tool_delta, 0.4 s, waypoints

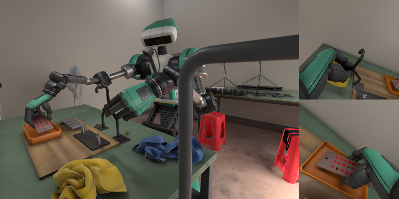R -497 229 645, -1 100 0, -71 -1 -71, 30, tips 16 22 124, 23 71 125, 6 63 124, -10 43 56, -22 42 51. L -123 117 421, -81 52 28, 32 -1 95, 0, tips 14 -41 124, 23 -48 125, 6 -48 125, -10 -43 56, -22 -42 51. Base. Camera 286, -1 21 98, 100 4 0

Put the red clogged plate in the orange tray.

R500499527500500500487t499500500i500499500m500499500r500500500l500500500 L500500499t502488496i498507497m499506497r500500500l501500501 B500500500
